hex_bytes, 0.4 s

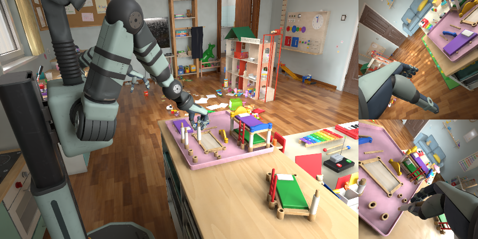R 52 407 803, 1 100 1, 96 -1 29, 7, tips 13 27 104, 20 44 105, 6 49 106, -8 34 49. L -243 368 1233, -1 100 0, -87 -1 -49, 81, tips 13 10 103, 18 -89 104, 3 -89 105, -11 -90 102. Base. Camera 572, -3 42 91, 100 6 0

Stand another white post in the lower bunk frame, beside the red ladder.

42D94E65D7F98017C6FFF7F88327EB7FD7F37F98067DE7EA80080C7F2800800800800800800000800800800800800800800800800800800800800800800
